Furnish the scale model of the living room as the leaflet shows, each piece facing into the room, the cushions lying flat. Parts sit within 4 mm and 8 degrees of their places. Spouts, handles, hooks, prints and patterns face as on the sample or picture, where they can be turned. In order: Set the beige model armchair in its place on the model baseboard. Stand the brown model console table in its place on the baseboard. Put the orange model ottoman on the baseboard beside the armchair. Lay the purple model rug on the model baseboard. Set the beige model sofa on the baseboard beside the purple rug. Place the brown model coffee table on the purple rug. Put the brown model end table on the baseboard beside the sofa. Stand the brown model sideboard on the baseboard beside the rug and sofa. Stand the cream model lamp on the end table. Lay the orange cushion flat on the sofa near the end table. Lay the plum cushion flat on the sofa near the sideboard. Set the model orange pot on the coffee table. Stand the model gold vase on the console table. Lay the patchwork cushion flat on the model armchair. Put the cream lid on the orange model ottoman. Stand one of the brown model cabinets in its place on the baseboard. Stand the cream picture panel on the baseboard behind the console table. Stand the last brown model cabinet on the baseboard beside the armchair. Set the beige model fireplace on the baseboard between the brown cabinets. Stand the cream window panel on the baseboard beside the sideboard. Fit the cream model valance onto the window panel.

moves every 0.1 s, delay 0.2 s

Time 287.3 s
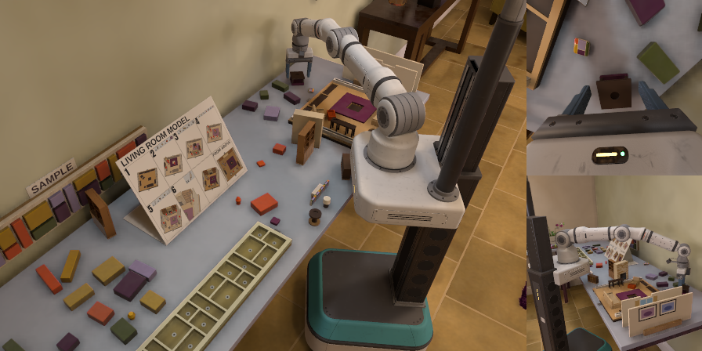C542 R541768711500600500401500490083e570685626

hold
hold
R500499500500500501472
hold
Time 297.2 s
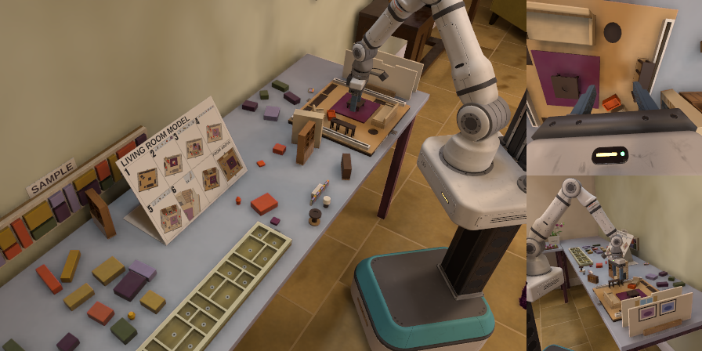C542 R588750621500600500464500407064e622616579

R478504441500485500500
R478503441499484500500
R478503441499484500500
R478503442499484500500
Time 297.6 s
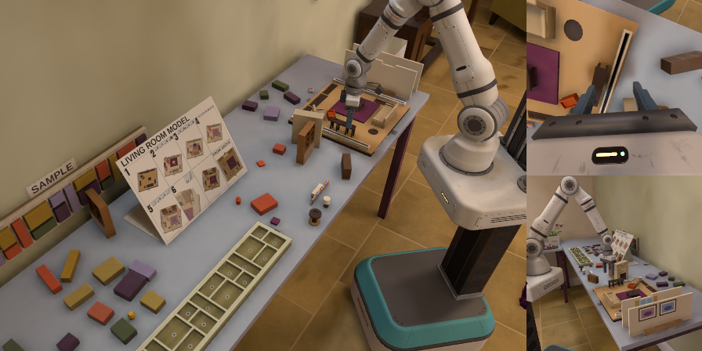C542 R579752596500600500485500401064e615613567

R478504442500484500500
R478504441500484501500
R477503441499484501500
R477503441499484500500
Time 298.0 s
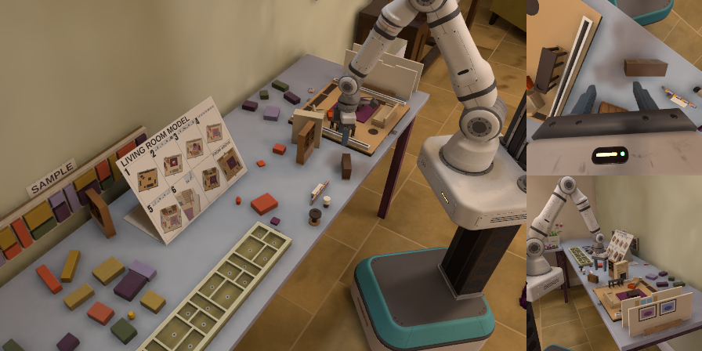C542 R572753575501600501505501400064e610612558

R477504442499484500500
R477504441499485500500
R478504441499485500500
R477504441500486500500
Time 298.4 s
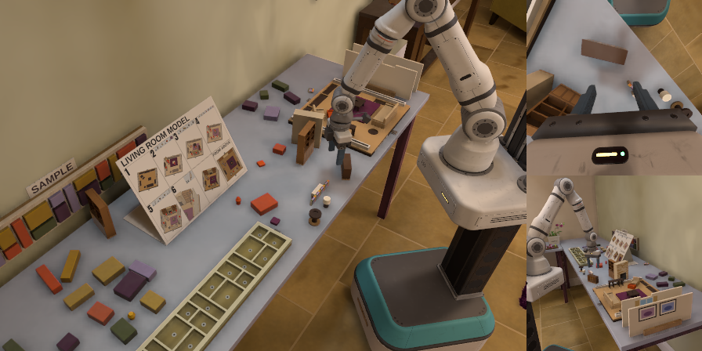C542 R562755551500600500527500404064e603613544

R477504441500486500500
R477505441499487501500
R477506442499488501500
R479508445499489500500
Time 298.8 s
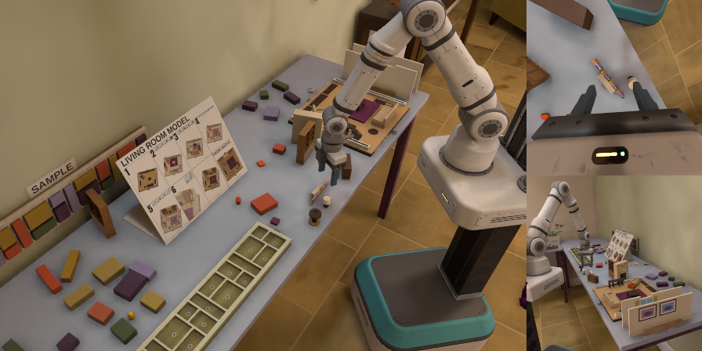C542 R552756524500600501548500412064e597617526

R480510450499491500500
R485512463499494500500
R490513477500496500500
R495508489
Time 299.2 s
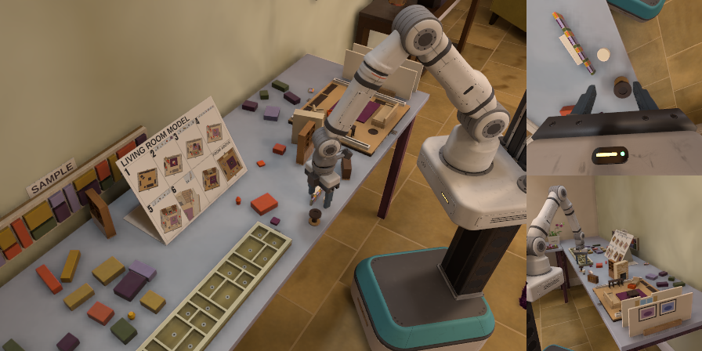C542 R545760505500600500558500419064e593621516

R499503496
R500500500499500501500
hold
hold
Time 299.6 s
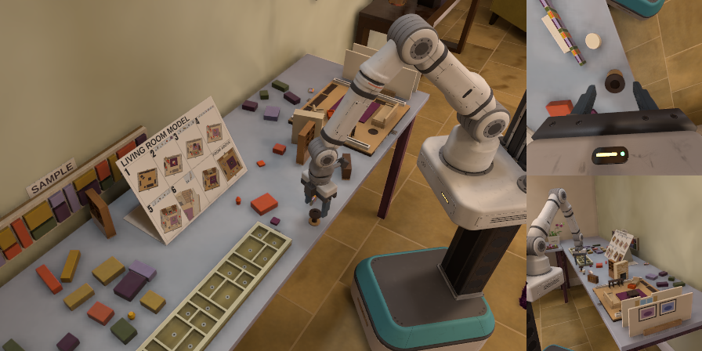C542 R543763501501600501560500420064e590625512

R499503498
R499508497
R499514498
R500517499
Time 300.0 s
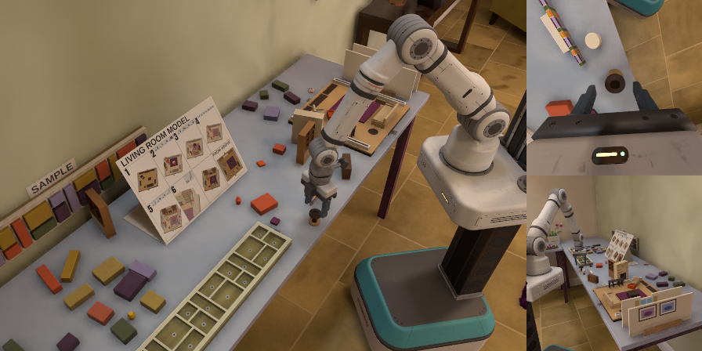C542 R543764500500600500560500420064e590625512

R500516500
R500513500
hold
hold
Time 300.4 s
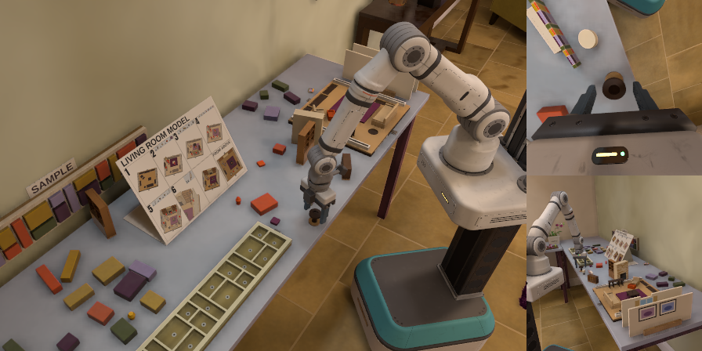C542 R543770500500600500560500420064e586630511

hold
R501500500500500500471
hold
hold
hold
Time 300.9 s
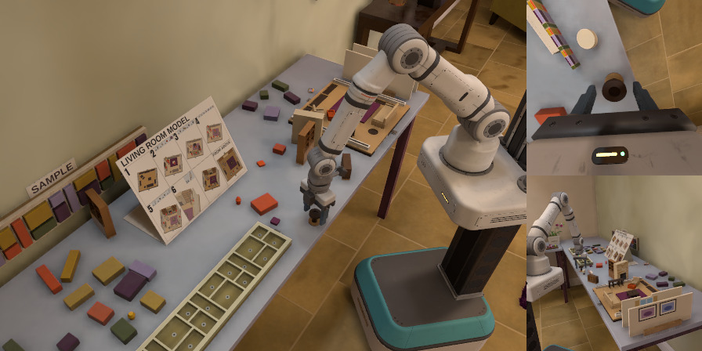C542 R543771500500600500560500420056e585631510

hold
hold
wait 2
R500488501
R503477505
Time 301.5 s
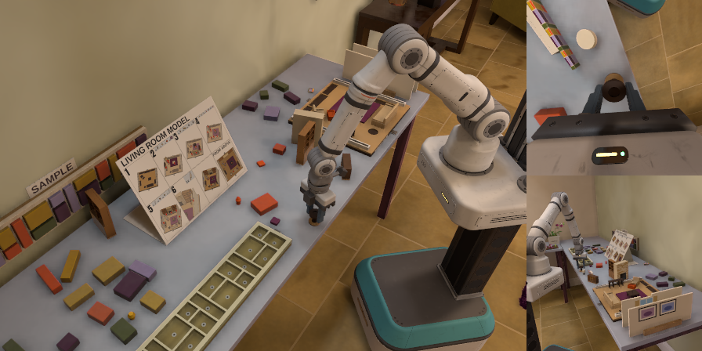C542 R543771500500600500560500420039e585631510

R510468518500503500500
R519468532500507500500
R525474543500511500500
R529482549500513499500
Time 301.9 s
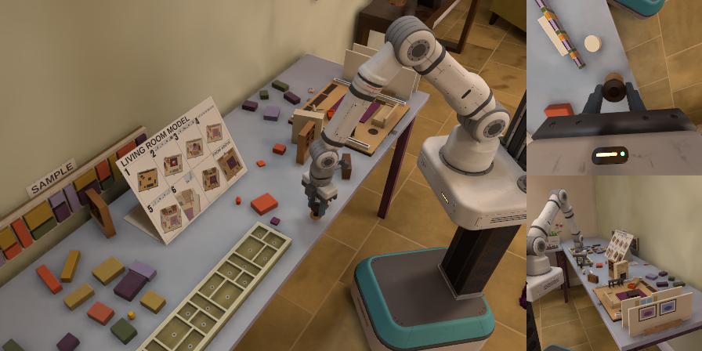C542 R546762504500600500558500419039e593621516

R530489553500514499500
R531493554501515499500
R532495554501517500500
R532496554501517500500
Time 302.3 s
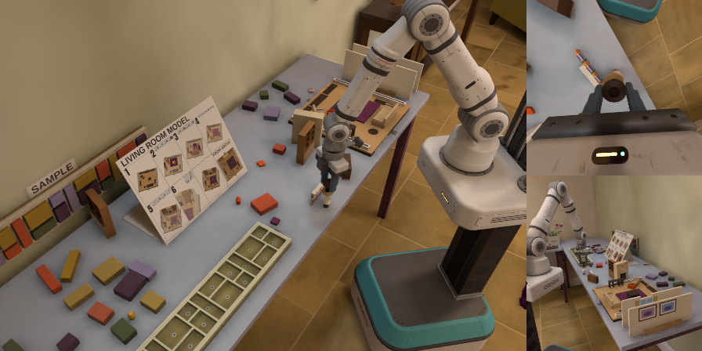C542 R556755522500600499544499410039e599615525

R532496555501518500500
R531497555501518500500
R531497555500519500500
R531497555500519499500
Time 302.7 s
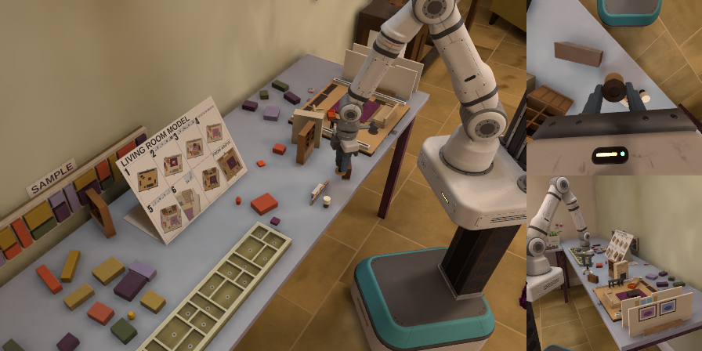C542 R569753544500600500521500402039e606610538

R532497555501519499500
R531497554501519499500
R531496554501519500500
R531497555501518500500
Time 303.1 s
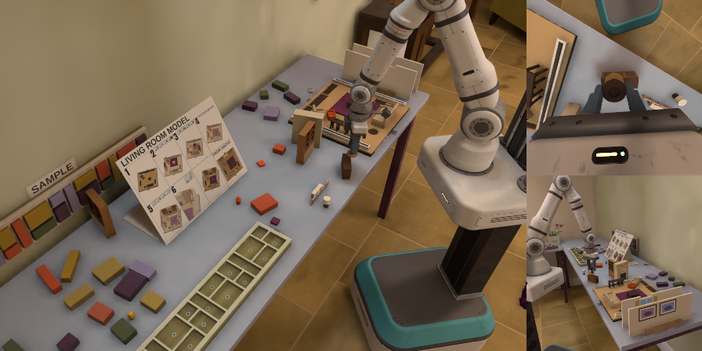C542 R583752569500600500491500400039e616608555

R531498556501518500500
R531500556500517499500
R531504555500516499500
R530510554501515499500
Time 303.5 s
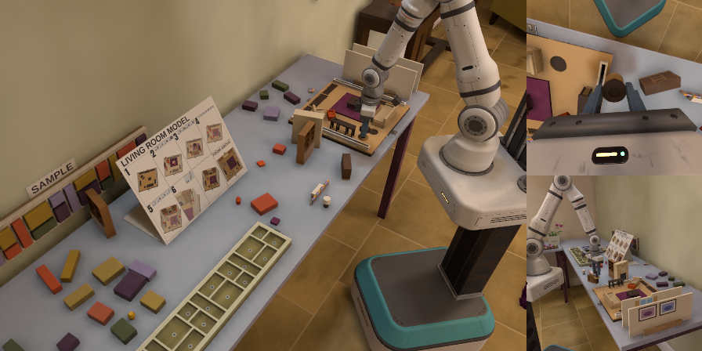C542 R596751592499600500466500406039e625608567

R527519548501513500500
R522526540501510500500
R514528525500507500500
R506524512500504499500
